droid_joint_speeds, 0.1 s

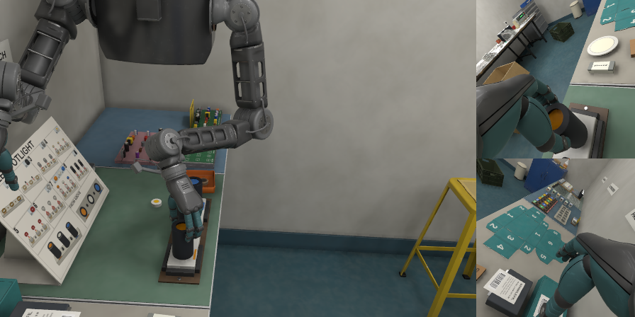R joints 45 12 -24 85 14 -88 22, 678 -163 1163, 0 0 -100, 100 0 0, 96, tips 15 -12 123, 21 106 124, 4 106 125, -13 107 122. L joints 4 13 -39 108 -24 -97 81, 435 134 931, 0 -2 -100, -71 -71 1, 49, tips 16 -13 125, 24 -77 125, 5 -77 125, -10 -43 56. Torso joints 529. Base. Camera 1300 267 1626, -88 0 -48, -3 100 5

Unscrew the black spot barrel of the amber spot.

[0.01, -0.01, 0.00, -0.01, 0.00, 0.00, 0.00, 0.00, 0.000, 0.000, 0.000, 0.000, 0.000, 0.000, 0.000, 0.000, 0.000, 0.000, 0.000, 0.000, 0.12, -0.56, 0.29, -0.46, -0.34, -0.59, 0.71, 0.65, -0.004, 0.009, 0.000, -0.002, -0.012, -0.001, -0.008, -0.024, 0.001, 0.000, 0.000, 0.000, 0.000, 0.000, 0.000, 0.00]
